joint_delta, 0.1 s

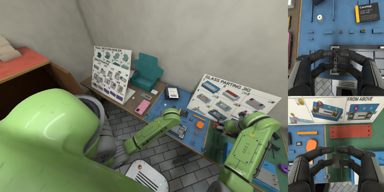R joints 7 -26 94 45 143 115 -134, 553 -254 110, 34 -3 -94, -1 -100 3, 8, tips 18 -14 129, 18 10 128, -18 15 131, -18 -15 131. L joints -28 -37 69 81 20 -115 150, 464 83 41, 42 13 -90, 0 -99 -14, 8, tips 18 12 131, 18 -12 131, -18 -12 131, -18 12 130. Torso joints 705. Base. Camera 97 42 696, 54 35 -76, 54 -84 0

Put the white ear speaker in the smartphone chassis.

R500500500500500500500499t500500501i500500501m500495497r500505497 L504504498501499507492499t500501500i500500500m500500500r500500501 B500500500
